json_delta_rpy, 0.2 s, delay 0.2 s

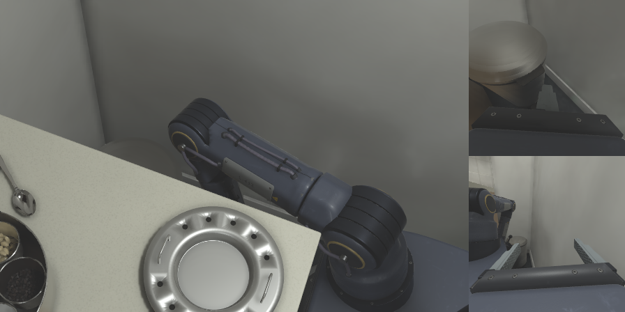R 268 -87 791, 33 94 -7, 93 -31 21, 110. L 194 512 374, 53 55 -65, 72 -70 -1, 0. Camera -409 355 1746, 48 9 -87, 34 -94 10

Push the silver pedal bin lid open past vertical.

{"left": {"position": {"x": 0.0, "y": 9.7, "z": -20.0}, "rotation": {"roll": 0.7, "pitch": 0.3, "yaw": 0.0}}}
